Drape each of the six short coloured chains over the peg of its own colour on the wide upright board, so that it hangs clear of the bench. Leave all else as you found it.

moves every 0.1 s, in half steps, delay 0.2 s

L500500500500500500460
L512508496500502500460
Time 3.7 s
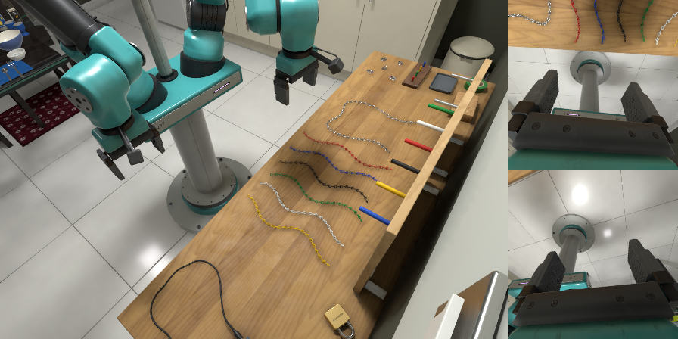C551 R422620361500600500428500430094 L515620414500600500429500430094

L533520491500506500460
L553534486500512500460
L571546481500516500462
L581552478500516500500
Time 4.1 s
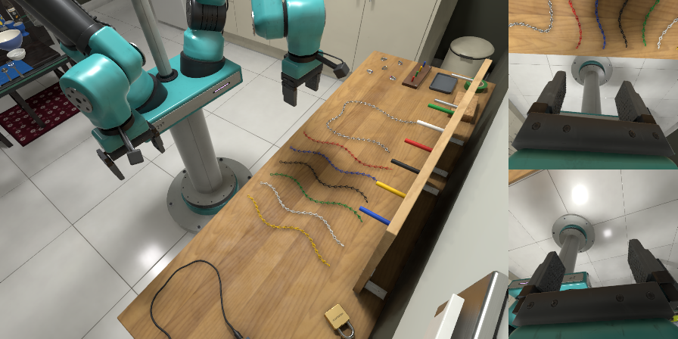C551 R422620361500600500428500430094 L520623413500600500426500432069

L583554477500516500500
L581554478500516500500
L580558479498518499500
L571566481498518499500
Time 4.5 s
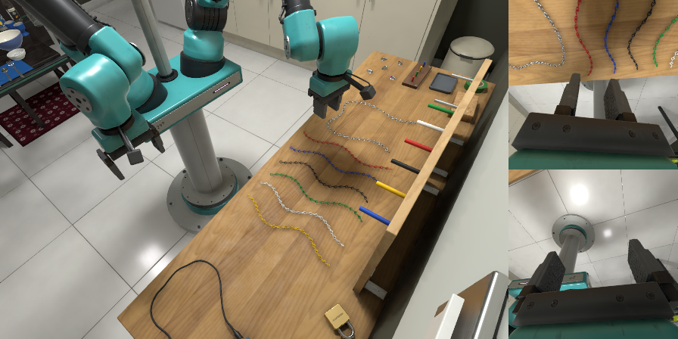C551 R422620361500600500428500430094 L537634408500600500418500442035

L556574485500516500500
L534568489500512500500
L518556495498510499500
L507532497
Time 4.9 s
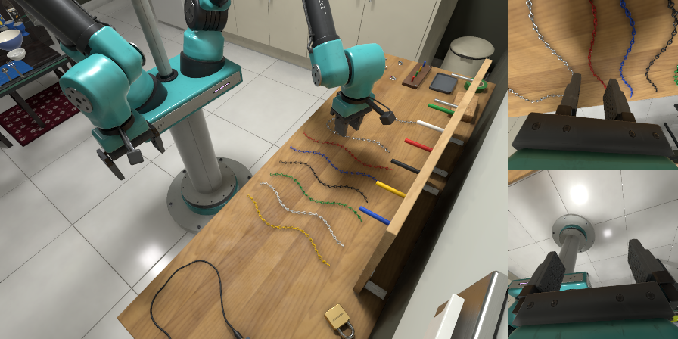C551 R422620361500600500428500430094 L551649404499600501412500453036

hold
hold
hold
L498504499
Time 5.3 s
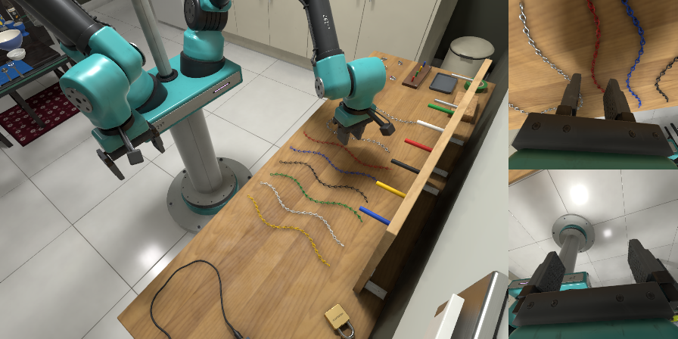C551 R422620361500600500428500430094 L552655403500600500410500456036

L498522499
L498540499
L500548500501502498500
L500548500
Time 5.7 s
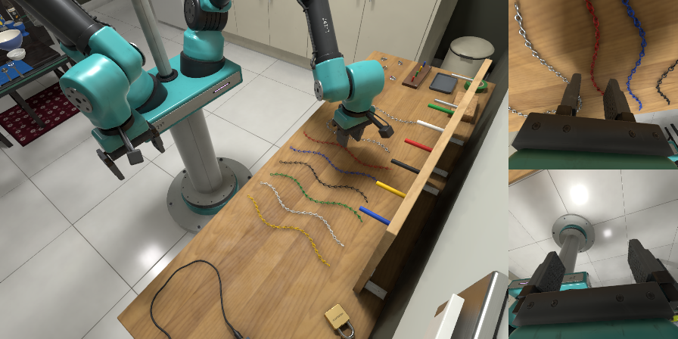C551 R422620361500600500428500430094 L552658403500600500410500456036

L500538500500500500500
L500528500
L501512498
hold
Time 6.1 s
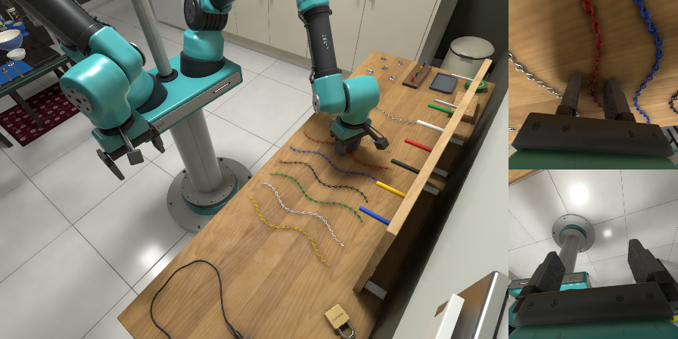C551 R422620361500600500428500430094 L552667403500600500410500456035

hold
L500506500500500500465
hold
hold
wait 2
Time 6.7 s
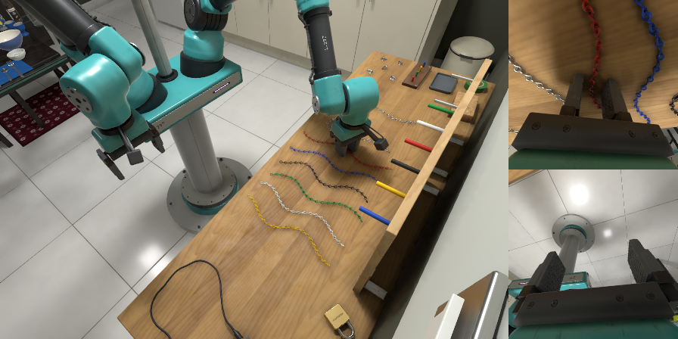C551 R422620361500600500428500430094 L552667403500600500410500456025

hold
hold
hold
L503480499499504497500
L503450499499508494500
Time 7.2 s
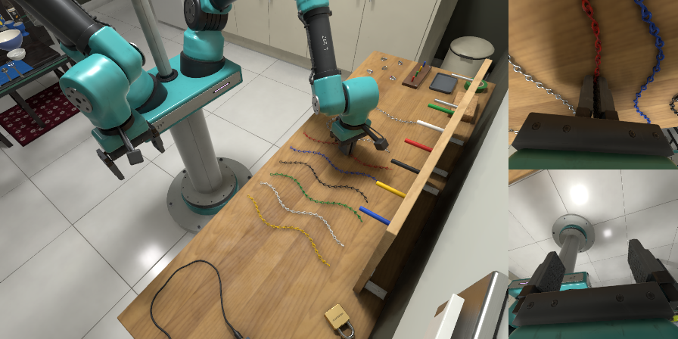C551 R422620361500600500428500430094 L552667403500600500410500456006

L503418499498516489500
L502404497496524485500
L503392495494526481500
L505396493495526479500
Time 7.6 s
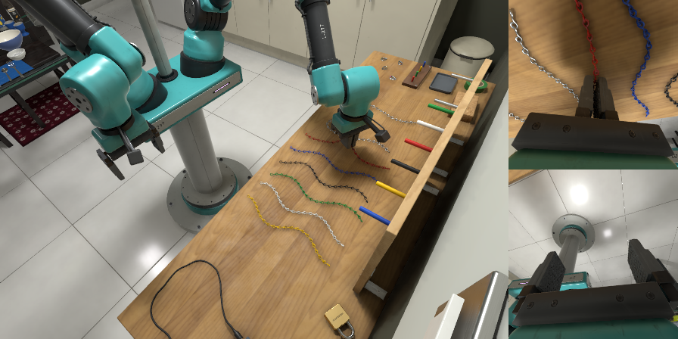C551 R422620361500600500428500430094 L552658403505600499407504462006

L505396482495528479500
L506398470495528479500
L506406453494526481500
L506414438494528481500
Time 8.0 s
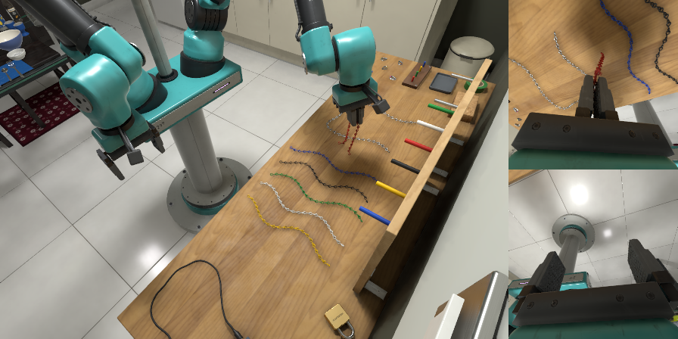C551 R422620361500600500428500430094 L553634401519598492403517482006

L508428425495528479500
L508436414495528479500
L508448404495528479500
L509458402495526479500
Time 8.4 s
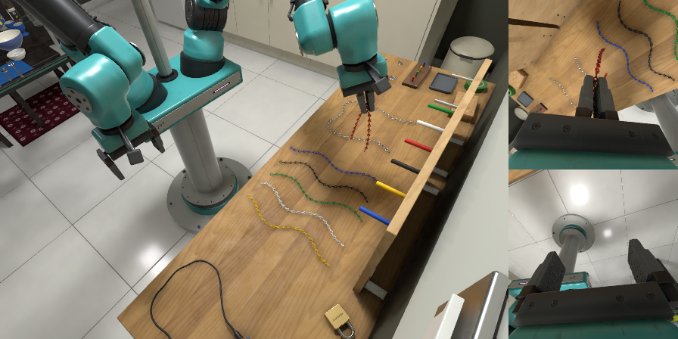C551 R422620361500600500428500430094 L555615388530594483405531501006

L508464404494526481500
L507468412492524483500
L504476430495518487500
L504486455497512491500
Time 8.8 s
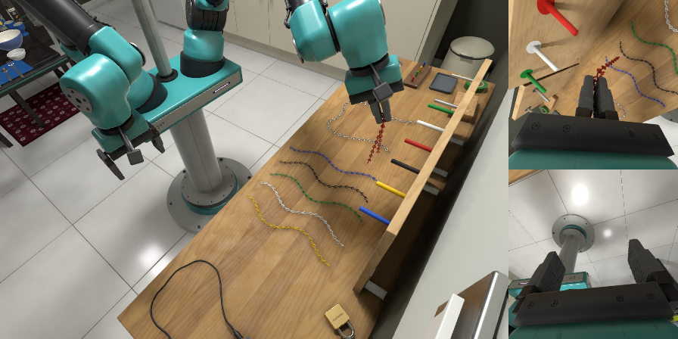C551 R422620361499600500428500430094 L556605367539588473412545519006

L502494479
L499498494
L500498500
hold
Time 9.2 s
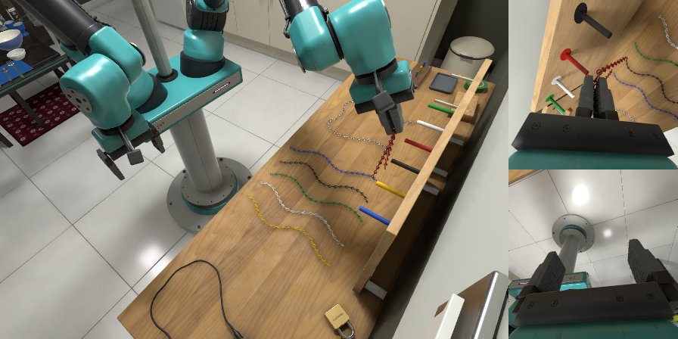C551 R422620361500600500428500430094 L557602357542584466418551526006

hold
L514500490
L528500480
L534504475
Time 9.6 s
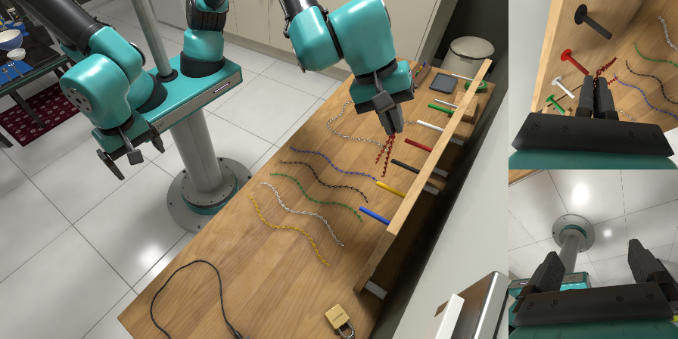C551 R422620361500600500428500430094 L557601357542584466418551526006

L534504475499502497500
L528506480
L519504486
L510502492
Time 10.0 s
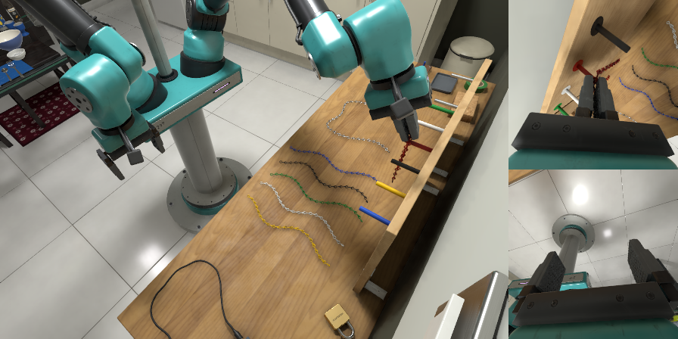C551 R422620361500600500428500430094 L563602352542584466418552526006

hold
hold
hold
hold
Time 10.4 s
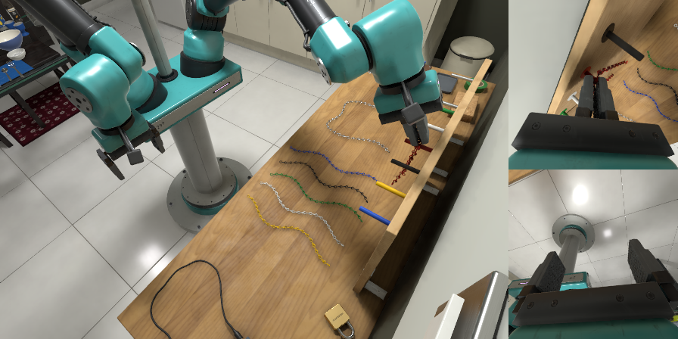C551 R422620361500600500428500430094 L566602350543584466419552526006

L498500499500500500510
hold
hold
hold
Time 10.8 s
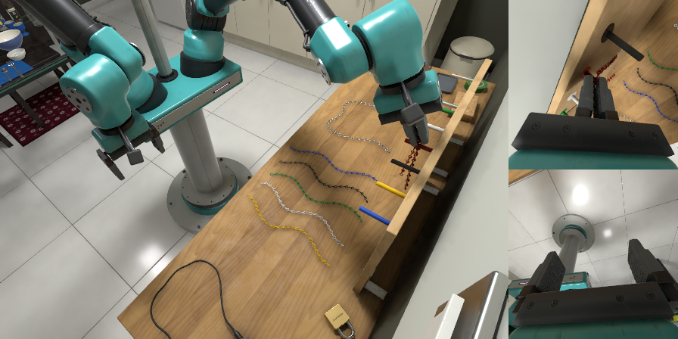C551 R422620361500600500428500430094 L566602350543584466419552526007

hold
hold
hold
L484492513500500500520
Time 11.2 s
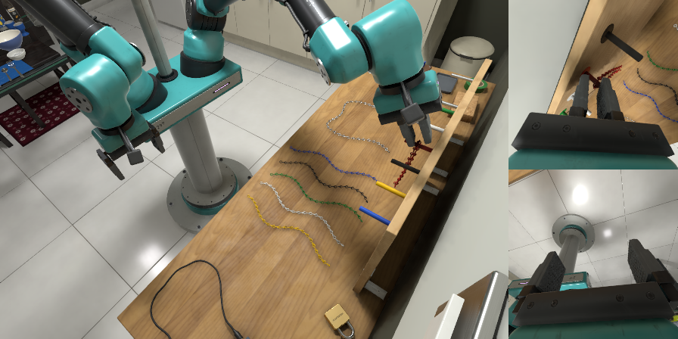C551 R422620361500600500428500430094 L566602350543584466419552526016

L465484527499498502500
L453482533498486506500
L450494531499472512500
L444504525500468514500
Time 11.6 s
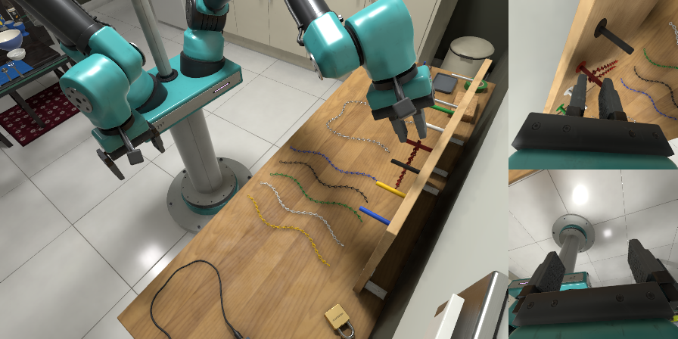C551 R422620361500600500428500430094 L562600352543584466418552525025

L445518516500468514500
L448530508500466514500
L453538502499466516500
L456544497499466516500
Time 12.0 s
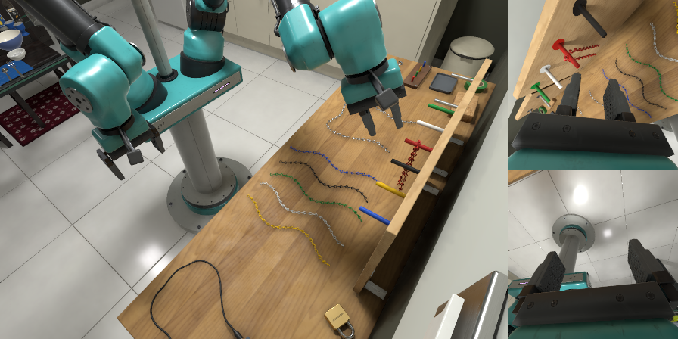C551 R422620361500600500428500430094 L551602358541587474410544506036

L461546493500468514500
L461546490500468514500
L460548492500468514500
L460548492500468514500
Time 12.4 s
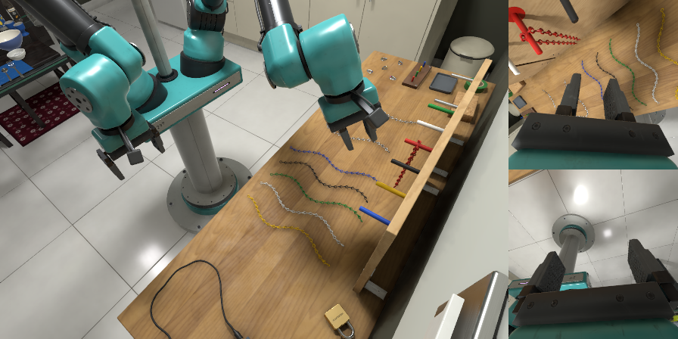C551 R422620361500600500428500430094 L541611358537592483408534482036

L461548490500466514500
L461548490500468514500
L460546492498468513500
L460546492497466515500
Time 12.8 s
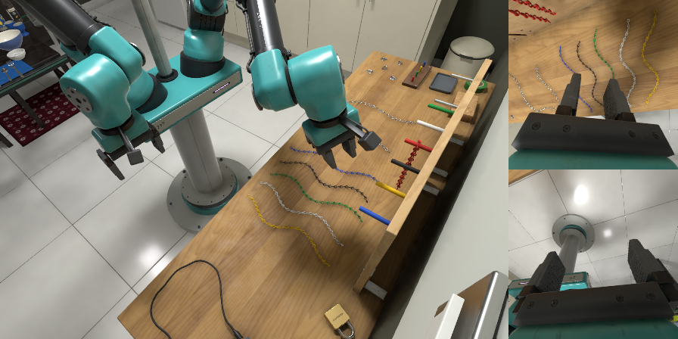C551 R422620361500600500428500430094 L532621356530595492412524458036

L461546490499468516500
L461548490500468514500
L462548491500468514500
L467552492500466514500
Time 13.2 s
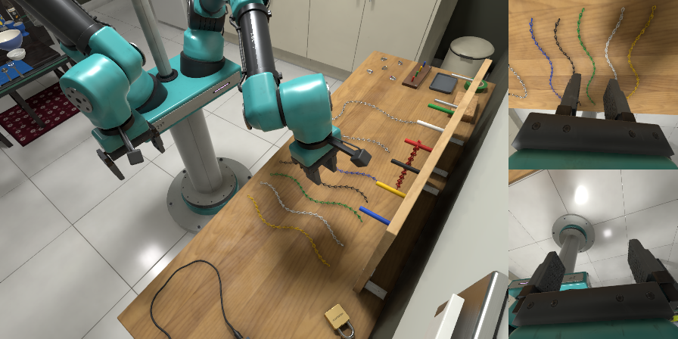C551 R422620361500600500428500430094 L523632354520598497423514437036

L470554491498466513500
L473556494497468515500
L481554496497468515500
L488550497499472512500
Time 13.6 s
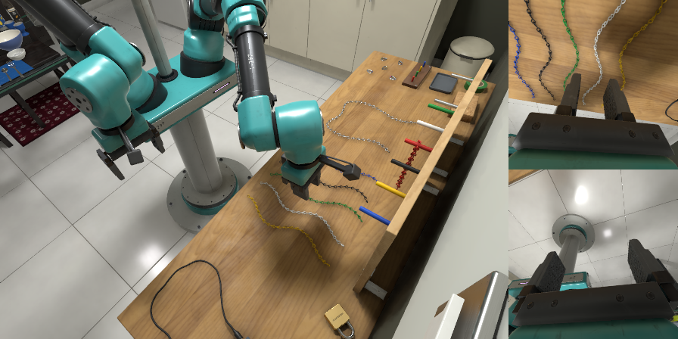C551 R422620361500600500428500430094 L516643352510599500441506420036

L492542497500476510500
L496524499500486507500
hold
hold
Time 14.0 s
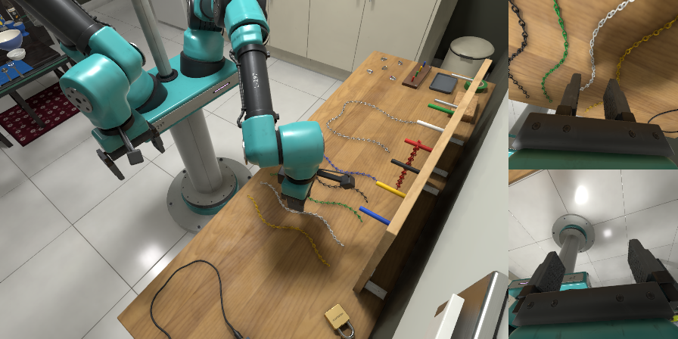C551 R422620361500600500428500430094 L512654351501600500459501409036

hold
L502520501
L504540501
L503548499
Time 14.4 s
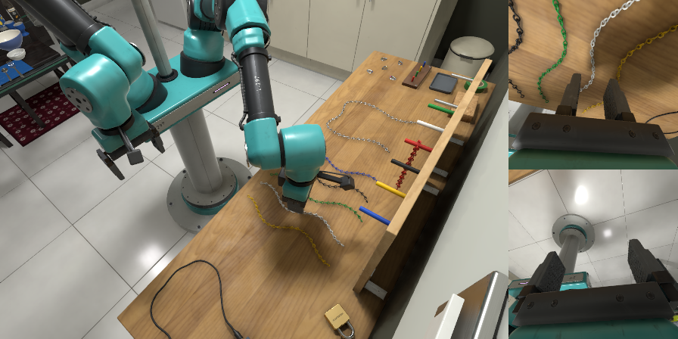C551 R422620361500600500428500430094 L512655351500600500461500408036

L502548501498502499500
L502538501
L500526500
L498512499
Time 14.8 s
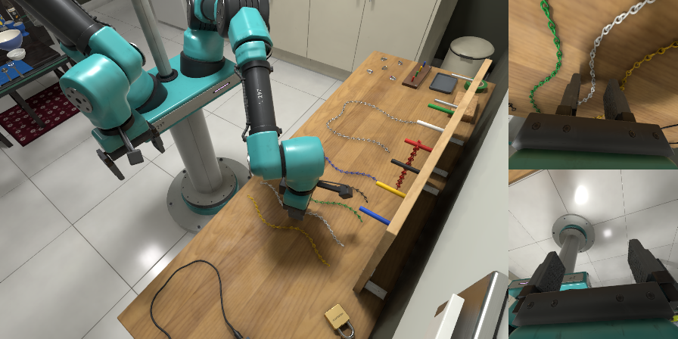C551 R422620361500600500428500430094 L513664351500600500460500408036

hold
hold
L500504500500500500464
hold
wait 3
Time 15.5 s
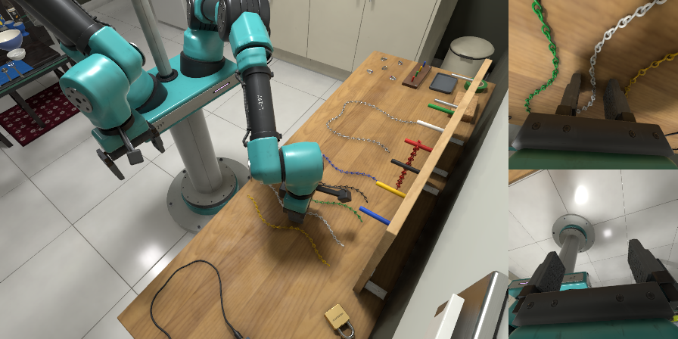C551 R422620361500600500428500430094 L513667351500600500460500408036

hold
hold
hold
hold
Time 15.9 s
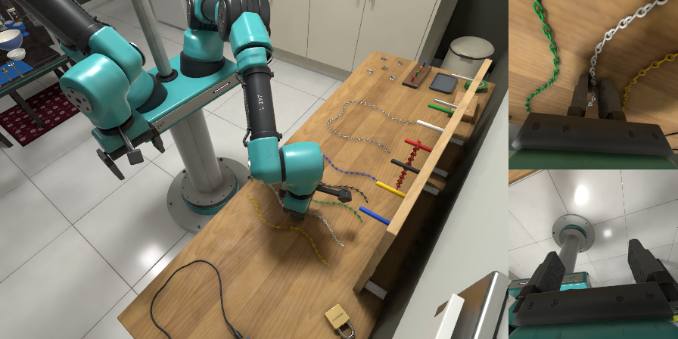C551 R422620361500600500428500430094 L513667351500600500460500408014

L498504499500500500500
hold
hold
L498480499500504500500
L500456500499510497500
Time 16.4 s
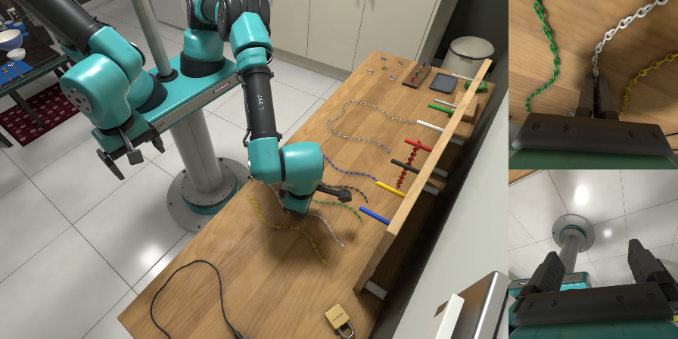C551 R422620361500600500428500430094 L513667351500600500460500408006

L503436499500518493500
L503428499501528488500
L503424499502532487500
L503424499502534487500
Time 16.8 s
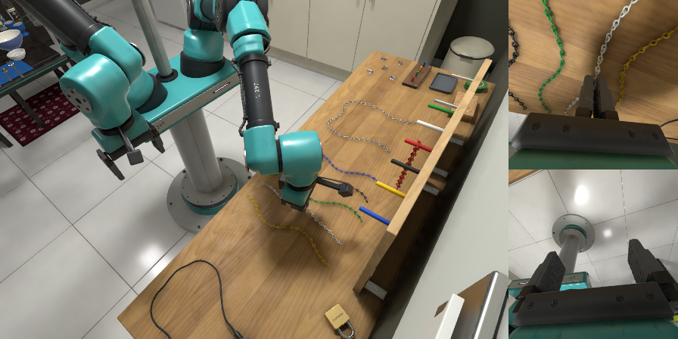C551 R422620361500600500428500430094 L513657351504600500451502413006

L504428501502532487500
L508424503502532487500
L514426505501532488500
L520428506501534488500
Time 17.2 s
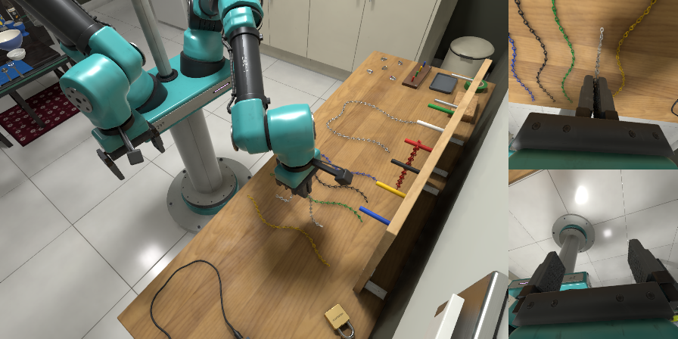C551 R422620361500600500428500430094 L514641351514599499431509428006

L528434509502532487500
L534434511502532487500
L541442514502532487500
L551446518502534487500
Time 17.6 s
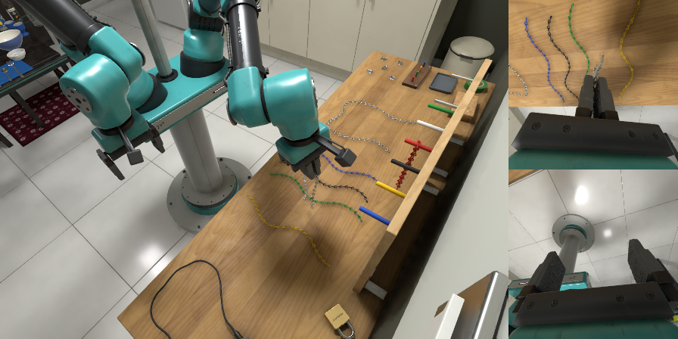C551 R422620361500600500428500430094 L519625353523597495417517447006

L557454520501532488500
L559460521499532487500
L562470523500532486500
L565472525502532487500
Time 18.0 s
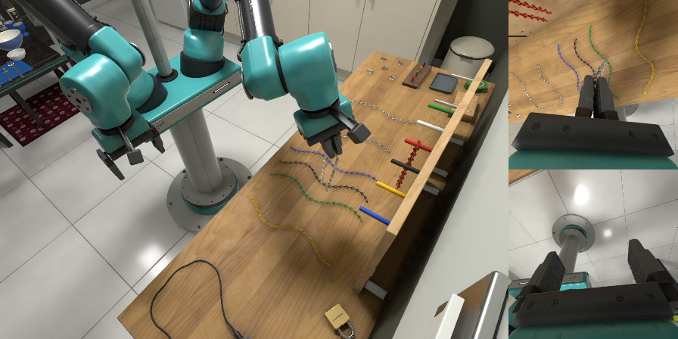C551 R422620361500600500428500430094 L530614357530595489408525470006

L566476523501532488500
L566478524499532487500
L566480523502532487500
L566478524502532487500
